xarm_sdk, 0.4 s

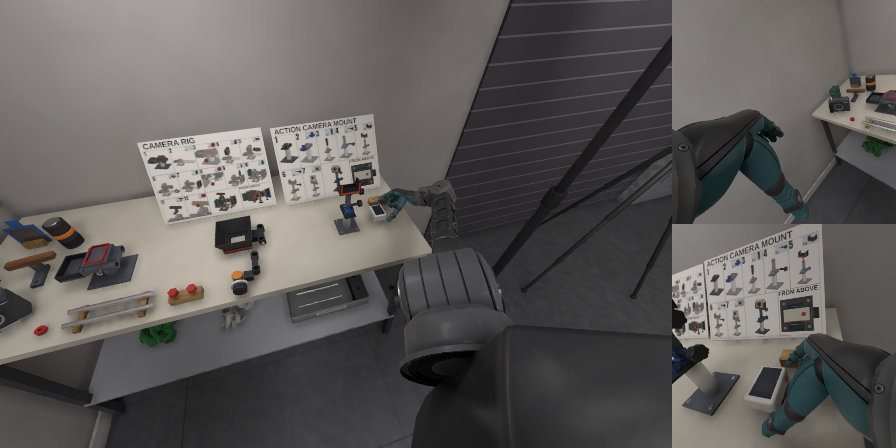R 31 -827 882, 66 26 -70, 36 -93 -1, 60, tips 15 -4 125, 15 97 125, 6 43 74, -10 40 66. L 632 81 1276, 13 -15 -98, -99 5 -14, 96, tips 15 12 123, 21 -106 124, 4 -106 125, -13 -107 122. Base. Head -86 46. Camera 166 -80 1571, 5 -69 -72, -100 -7 0
right.set_servo_cartesian([31.4, -827.2, 881.8, -179.5, -45.6, 20.7])
right.set_gripper_position(528)
right.move_thumb(14.6, -4.3, 124.6)
right.move_index(15.2, 97.3, 125.5)
right.move_middle(6.2, 43.4, 74.3)
right.move_ring(-9.9, 40.5, 65.6)
left.set_servo_cartesian([631.7, 81.3, 1275.9, -172.0, -8.0, -94.2])
left.set_gripper_position(850)
left.move_thumb(15.0, 12.0, 123.1)
left.move_index(21.1, -105.6, 124.2)
left.move_middle(4.0, -106.2, 125.3)
left.move_ring(-12.6, -106.9, 121.5)
base.move(0.0, 0.0, 0.0)
head.move(-86.0, 46.2)

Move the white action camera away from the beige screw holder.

right.set_servo_cartesian([34.4, -825.8, 877.0, -179.4, -45.6, 20.6])
right.set_gripper_position(526)
right.move_thumb(14.7, -4.2, 124.6)
right.move_index(15.2, 97.5, 125.5)
right.move_middle(6.2, 43.4, 74.4)
right.move_ring(-9.9, 40.4, 65.1)
left.set_servo_cartesian([631.6, 81.2, 1275.9, -172.1, -8.0, -94.2])
base.move(-0.1, 0.0, 0.0)
head.move(-85.8, 46.2)
